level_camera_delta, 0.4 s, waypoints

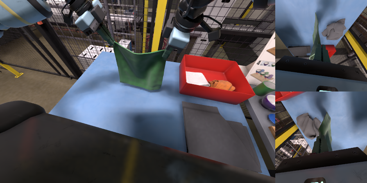R 114 213 341, -12 94 32, -26 28 -92, 3. L -113 195 404, 47 88 9, 26 -24 94, 2. Base. Head 14 54. Camera 499, 0 81 58, 100 0 0

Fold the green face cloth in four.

R509519519500500500497 L503518518495496503498 B500500500
